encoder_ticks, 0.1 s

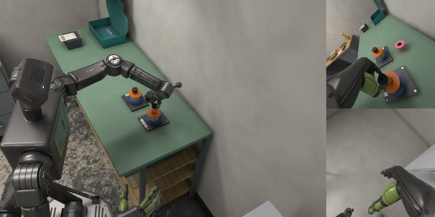R joints 3 34 34 125 -79 47 -143, 417 -285 408, 33 94 3, 86 -32 40, 96, tips 15 -12 123, 21 106 124, 4 106 125, -13 107 122, -28 104 102. L joints 90 41 -101 72 78 -112 152, 508 372 137, 0 -2 -100, 55 -84 2, 17, tips 15 -23 124, 15 -66 125, 7 -45 63, -10 -43 56, -22 -42 51. Torso joints 449. Base. Camera 406 -769 1301, 9 69 -72, 100 -7 6
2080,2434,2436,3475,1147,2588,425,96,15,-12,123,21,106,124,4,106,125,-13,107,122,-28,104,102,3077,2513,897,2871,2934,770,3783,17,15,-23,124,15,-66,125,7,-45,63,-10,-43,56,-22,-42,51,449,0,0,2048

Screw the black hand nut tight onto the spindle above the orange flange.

2080,2434,2436,3475,1147,2588,425,96,15,-12,123,21,106,124,4,106,125,-13,107,122,-28,104,102,3075,2513,895,2873,2931,770,3786,3,16,-41,120,18,-50,120,7,-45,63,-11,-43,56,-21,-42,51,449,0,0,2048
